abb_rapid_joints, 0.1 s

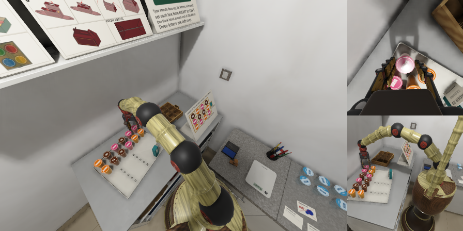R joints -24 51 18 55 0 56 41, 734 314 898, 0 0 -100, -30 -96 0, 60. Torso joints 263. Base. Camera 56 172 1751, 62 -21 -76, -32 -95 1
MoveAbsJ [-24.0,50.8,18.0,55.3,0.0,55.5,41.3], vmax, fine, tool0;
g_MoveTo 60.1;
Set_torso [263.1];
Set_base [0.0,0.0,0.0];

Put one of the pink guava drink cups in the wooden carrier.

MoveAbsJ [-24.0,50.6,18.0,55.4,0.0,55.5,41.2], vmax, fine, tool0;
g_MoveTo 43.2;
